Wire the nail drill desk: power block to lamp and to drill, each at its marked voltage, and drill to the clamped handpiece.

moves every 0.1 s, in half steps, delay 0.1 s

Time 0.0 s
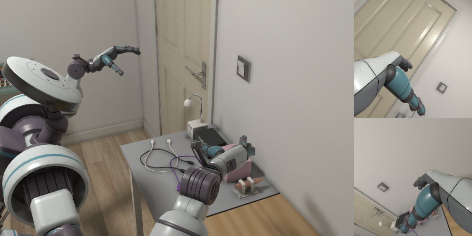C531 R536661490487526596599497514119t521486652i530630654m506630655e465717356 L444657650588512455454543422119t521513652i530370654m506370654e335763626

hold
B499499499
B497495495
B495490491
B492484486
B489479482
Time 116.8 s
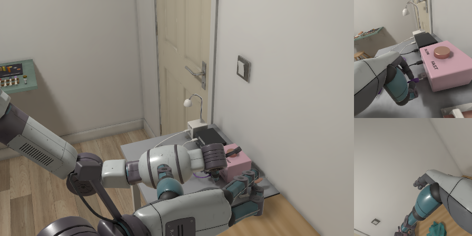C531 R513590367521526594598497479119t521486652i530630654m506630655e395641268 L534737541522596515551502414001t525458633i528429635m509444578e422696498

L515500505t501495498i501506496
L510498503i500506497
L504498501
L503500501t500496498
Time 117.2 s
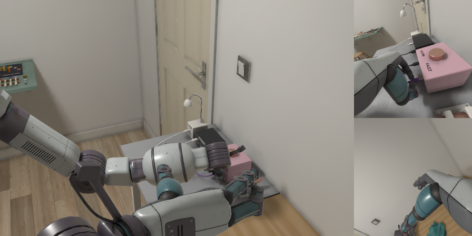C531 R513590367521526594598497479119t521486652i530630654m506630655e395641268 L536737542522596515551502414001t525458633i527429636m509444578e424694498

L503502501
L503502501
L503500501
L503498501
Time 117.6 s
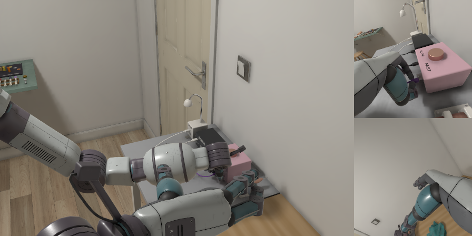C531 R513590367521526594598497479119t521486652i530630654m506630655e395641268 L537738542522596516551502414001t524458633i527430636m509444578e425694498

L503500503
hold
L504500501
hold
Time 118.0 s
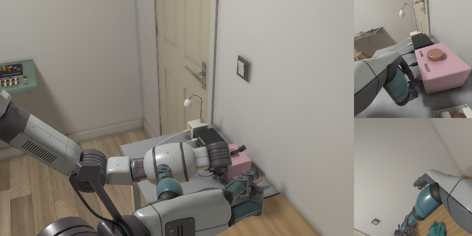C531 R513590367521526594598497479119t521486652i530630654m506630655e395641268 L537738542522596516551502414001t524458632i527430636m509444578e425694498

L504500501
Lt501495499
Lt501493498i501507496
Lt501492497i502508495
Lt501491496i502510494
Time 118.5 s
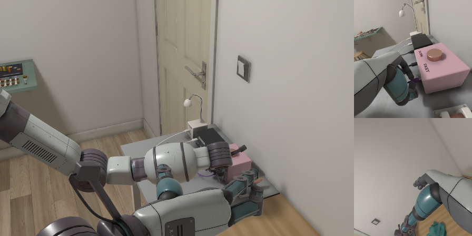C531 R513590367521526594598497479119t521486652i530630654m506630655e395641268 L538738542522596516551502414001t524458633i527430635m509444578e426693498

Lt501490496i502511494
L504500501t502483492i503517489m500501501
L506500500500498500500t504476487i505523484
L509500501500496500500t504476487
L509500501500496500500t504475487i504525483
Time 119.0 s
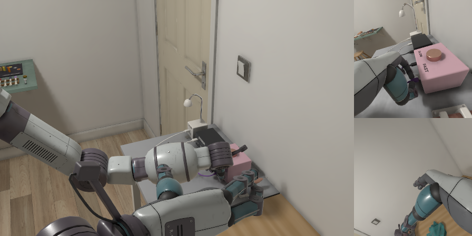C531 R513590367521526594598497479119t521486652i530630654m506630655e395641268 L538738542522596516552502414000t524457633i529429636m509445579e426693498

L509502501500496500500
L511502502500496500500t505475486m500500499
L511502502500496500500
L511502502500496500500
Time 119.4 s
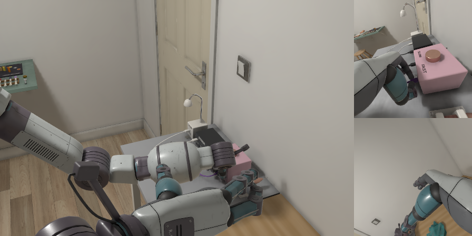C531 R512590367521526594598497479119t521486652i530630654m506630655e395641268 L540737542522596517555502416000t523456633i527429636m509445579e429690497

L513502502500494500500
L513502502
L516502503500496500500
L516504503
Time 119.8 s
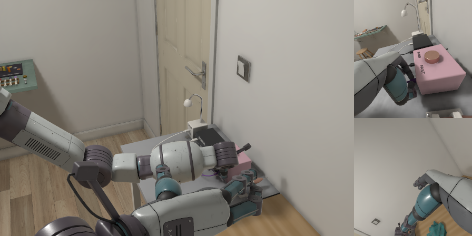C531 R512590367521526594598497479119t521486652i530630654m506630655e395641268 L540737543521596517557502418000t522456632i527429637m509445578e431689497

L518504504
L520504503
L520504503
hold
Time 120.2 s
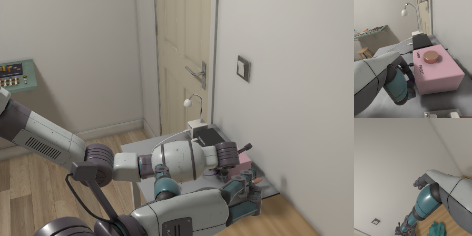C531 R512590367521526594598497479119t521486652i530630654m506630655e395641268 L541737543521596518558502418000t519454631i527429636m509445578e433687497

hold
L507502502t506483491i504520487
L499500498500500500500t502494498i501508497
L499500498t500501500i499500500
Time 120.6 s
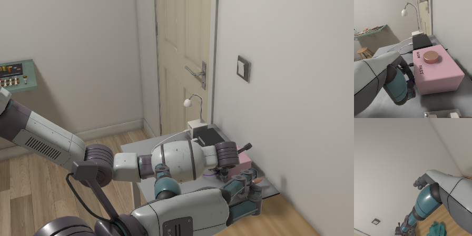C531 R513590367521526594598497479119t521486652i530630654m506630655e395641268 L541737543522596518558502418000t519455632i527429636m509445578e432688497

Li499499500
hold
L499500496t500501499i500500499
L492486494t500503499i500498499
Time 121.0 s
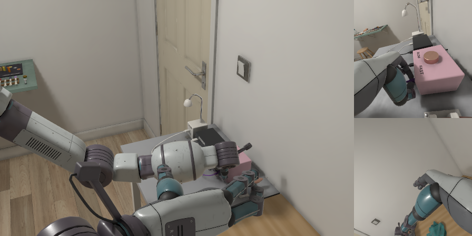C531 R513590367521526594598497479119t521486652i530630654m506630655e395641268 L541737543522596518558502418000t519456632i526426637m509445578e432688497

L482470492500504500500t502508501i499493499m500501504
L467458491500518500500t504509501i499490498m500501507e452540519
L451462494498536501500t504506502i499494499m500499509
L437478503496558501500t503502501m500500508
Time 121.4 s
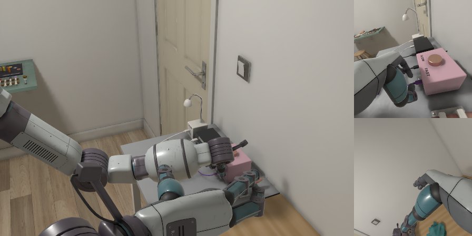C531 R513590367521526594598497479119t521486652i530630654m506630655e395641268 L536731541523596516550502414011t521464632i526418635m509446583e427692498

L432496507496576499500i500501500m500500507
L429506510496584499500m500501505e351562589
L431504510496586499500t501500500i500501500e354540601
L434502511497586499500e360520607
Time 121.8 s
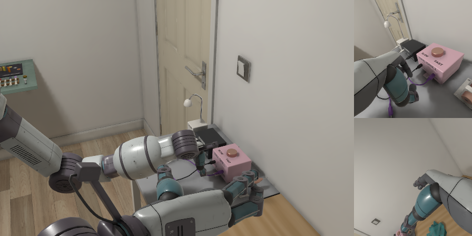C531 R513590367521526594598497479119t521486652i530630654m506630655e395641268 L523730542527596499499499400012t523465633i526418635m509446592e400707512

L433504509497586499500e367502609
L433504509498586501500e373482615
L436502510497588499500
L436504510497586499500
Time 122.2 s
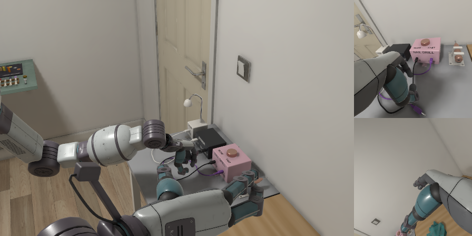C531 R513590367521526594598497479119t521486652i530630654m506630655e395641268 L507730543519597482435499424012t524465633i526419635m509446592e367706541

L439508507498582501500
L453520500496566499500
L469538492496546499500
L486546486496524501500
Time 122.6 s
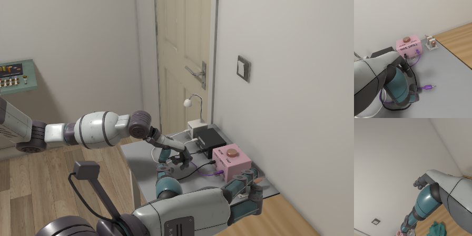C531 R513590368521526594598497479119t521486652i530630654m506630655e395641268 L497735542508596475407498463012t524465633i526419635m509446592e354695557

L498536488498510501500
L502520493
hold
hold
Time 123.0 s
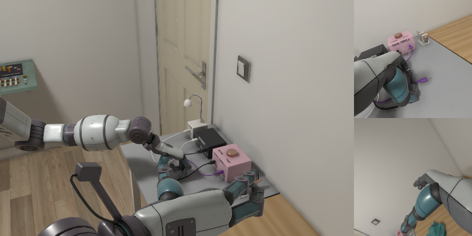C531 R513590367521526594598497479119t521486652i530630654m506630655e395641268 L496740540506596474406497467012t524465633i526419635m509446592e354696557

L500500500
hold
L502500499
L502500499
hold
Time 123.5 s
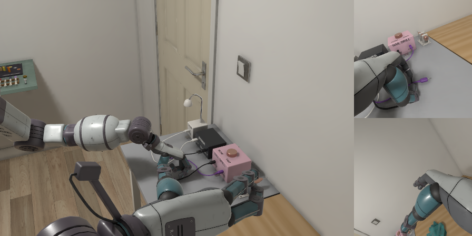C531 R513590367521526594598497479119t521486652i530630654m506630655e395641268 L496740540507596473406497467012t524465633i526419635m509446592e354696557

hold
hold
L504504488
L510508475
L511514471
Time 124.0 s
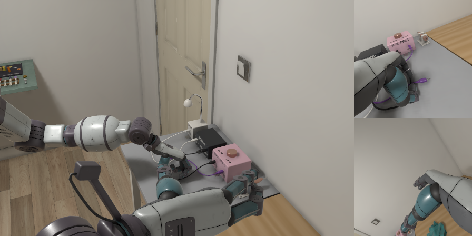C531 R513590368521526594598497479119t521486652i530630654m506630655e395641268 L497741538507596473406497467012t524465633i526419635m509446592e355697555

L510518473501500497500
L506520481
L503518490
L501514497
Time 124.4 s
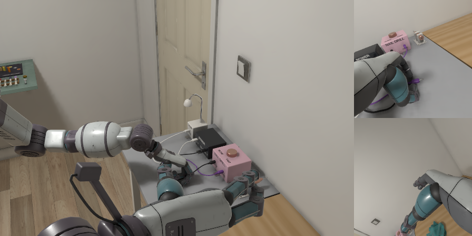C531 R513590367521526594598497479119t521486652i530630654m506630655e395641268 L499744534508596474406498467012t524465633i526419635m509446592e356699552

L499514498
L500508500
hold
hold
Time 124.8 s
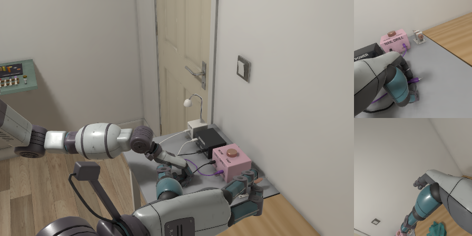C531 R513590367521526594598497479119t521486652i530630654m506630655e395641268 L499746533508596474406498467012t524465633i526419635m509446592e356700552

hold
Lt500499501i500501501
Lt500496501i501504501
hold
Li501505500
Lt499498500i500505500
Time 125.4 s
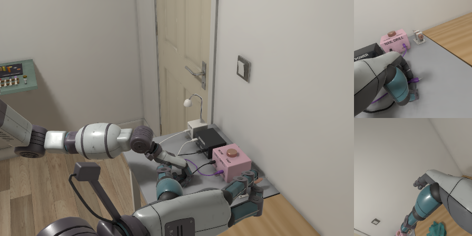C531 R513590367521526594598497479119t521486652i530630654m506630655e395641268 L499746534508596474406499467006t525461633i527423635m509446592e356700552

Li500505500
Lt499498500i500505500
Lt500497500i501505500
Lt500501501i500501500
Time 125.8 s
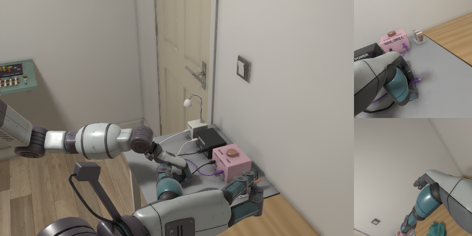C531 R513590367521526594598497479119t521486652i530630654m506630655e395641268 L499746533508596474406499467002t524459633i527428635m509446592e356700552

Lt500497499i501504498m500500499
L500506500t501492497i502508496m500500496
Lt501488495i502512494
Lt501489496m500500496
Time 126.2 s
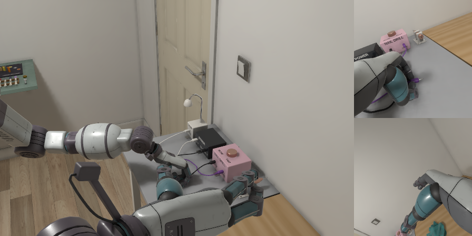C531 R513590367521526594598497479119t521486652i530630654m506630655e395641268 L499746534508596474406499467000t525458632i528430635m509446590e356700552

Lt501489496m500500496
Lm500500496
Lm500500496
hold
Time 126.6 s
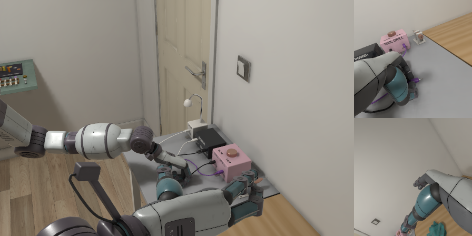C531 R513590367521526594598497479119t521486652i530630654m506630655e395641268 L499746533508596474406499467000t524458632i527430635m509446584e356700552

Lm500500496
L500504500
L500500500
L500494500m500499498
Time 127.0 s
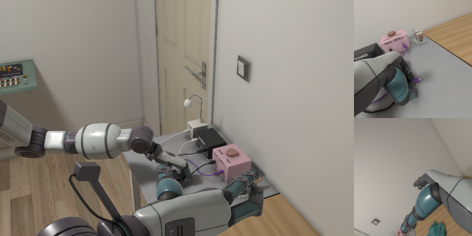C531 R513590367521526594598497479119t521486652i530630654m506630655e395641268 L499746533508596474406499467000t524458632i527430635m509446581e356700552

L500488500
L501482502t501492497i502509496m500499498
L500478500t500495498i501506497
L500476500
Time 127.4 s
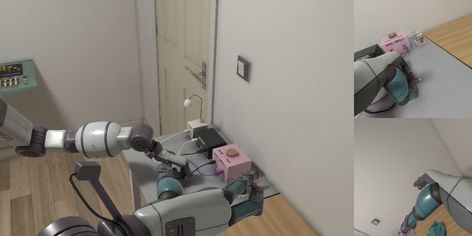C531 R513590367521526594598497479119t521486652i530630654m506630655e395641268 L499743534508596474406499467000t524458633i527430636m509445579e356699552

L498476501
L498478501
L500486500
hold
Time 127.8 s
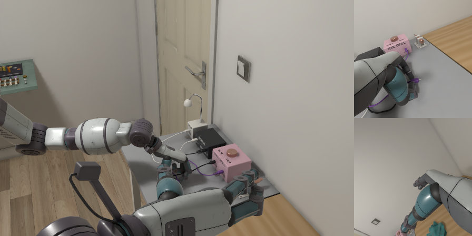C531 R513590367521526594598497479119t521486652i530630654m506630655e395641268 L499738534508596474406499467001t524458633i527430636m509444578e357698554

hold
L507484495499494503500
L517466488499486503500
L529458479501472502500t501494498i502507497
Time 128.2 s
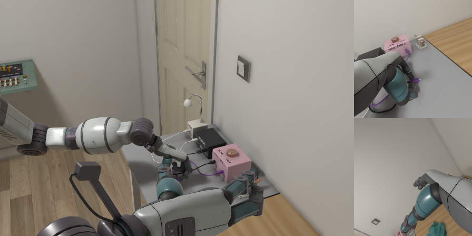C531 R513590368521526594598497479119t521486652i530630654m506630655e395641268 L501734533508596473407497462001t524458633i527430636m509445578e359699553

L537466472501458502500
L542480468500442500500t501492497i502508496
L545496467500430500500t501491497i501509495
L545506465503426501500t501490496i501510494
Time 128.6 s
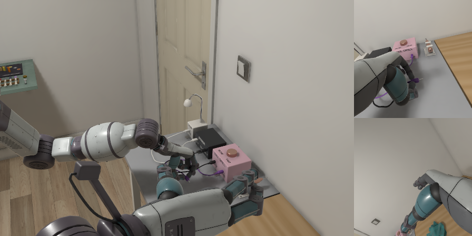C531 R513590367521526594598497479119t521486652i530630654m506630655e395641268 L509730527517596477429496430000t524458633i528430636m509444578e370708535

L545506465503424501500t501489495i501512493e583530383
L545506465504424501500t501488495i502513493
L545506465504426501500e596502394
L543506466505426502500e601484421
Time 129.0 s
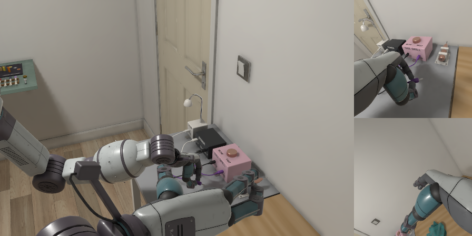C531 R513590367521526594598497479119t521486652i530630654m506630655e395641268 L519731520526596490475496403000t524458633i527430636m509444578e388712512

L542504468507424502500e609472429
L542504470508424504500e610464416
L542508470505428502500e611456407
L544510474505438502500e601448419
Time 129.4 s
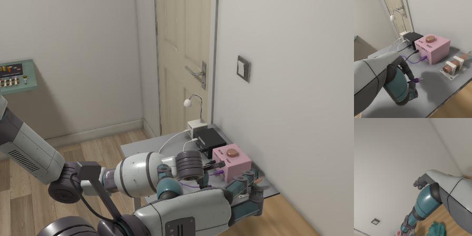C531 R513590368521526594598497479119t521486652i530630654m506630655e395641268 L526732516526597505522499402000t524458633i527430636m509444578e404708500

L539518480505450502500
L531524493503470503500
L524526502501486502500
L513518506500496500500
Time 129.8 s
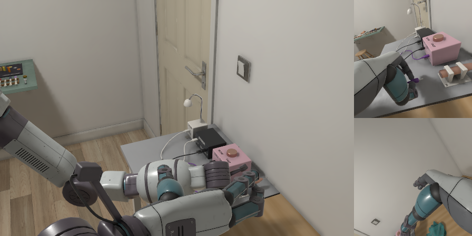C531 R513590367521526594598497479119t521486652i530630654m506630655e395641268 L534737513521597515551503414000t524458633i527430636m509445578e423697486

L503506501
Lt502489495i503511493
Lt501493497i501508495
L504500501t501495498i501506496
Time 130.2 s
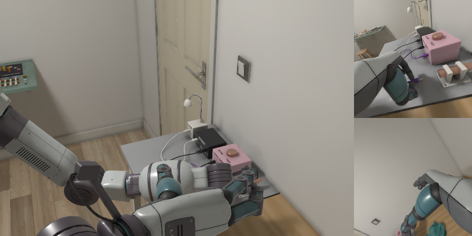C531 R513590367521526594598497479119t521486652i530630654m506630655e395641268 L535737513521597515551502414000t524458633i528430636m509445578e424696486

L517500507502502499500
L531498515
L536496517499502498500
L533498516t501494498i501507497
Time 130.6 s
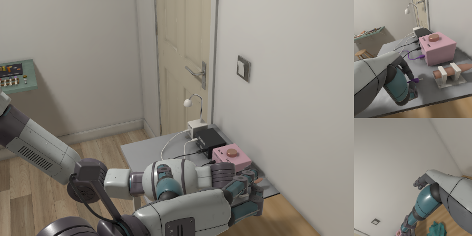C531 R513590367521526594598497479119t521486652i530630654m506630655e395641268 L540737516522596515550503413000t524458633i527430636m509445578e428693486

L528498513t501492497i501508496
L522498509t501491496i502510495
L517498507t501492497i502509495
L512500504t501495498i501507497
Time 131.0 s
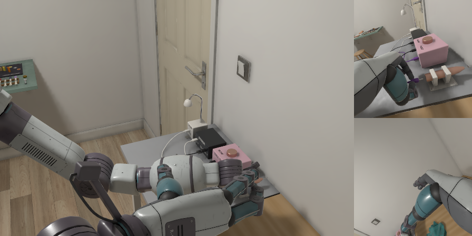C531 R513590367521526594598497479119t521486652i530630654m506630655e395641268 L545737518522596515550502413000t524458633i527430636m509445578e432688487

L508498504502500499500
hold
L503500501
L501504502
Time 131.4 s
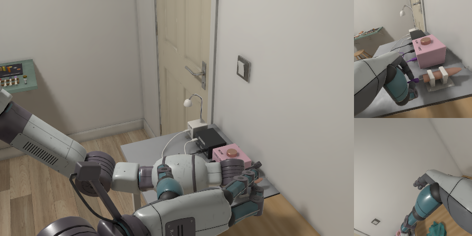C531 R513590367521526594598497479119t521486652i530630654m506630655e395641268 L546737518522596516550503413000t524458633i527430636m509445578e433688487

L503500501
L503500501
L504498501
L503502501
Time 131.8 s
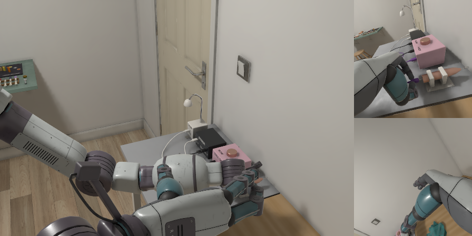C531 R513590367521526594598497479119t521486652i530630654m506630655e395641268 L547737518522596516550503413000t524458633i527430636m509445578e434687487

L503500501
L504500501
hold
L504500501t501493498i502508496
